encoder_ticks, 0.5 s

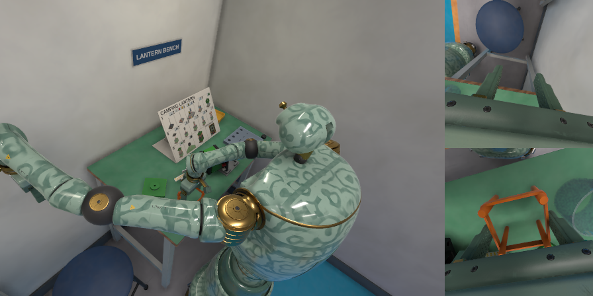R joints 66 -11 -82 83 100 -123 -63, 353 133 75, 0 0 -100, -26 97 0, 90. L joints 96 55 -66 35 116 -128 -52, 521 613 255, 0 0 -100, 97 25 0, 54. Torso joints 326. Base. Camera -72 533 923, 47 -57 -67, -63 -75 20
2797,1923,1121,2997,3187,644,1334,90,3139,2672,1303,2447,3371,589,1460,54,326,0,0,2048

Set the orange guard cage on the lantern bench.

2788,1924,1118,2992,3170,654,1324,88,3139,2672,1303,2447,3371,589,1460,54,326,0,0,2048
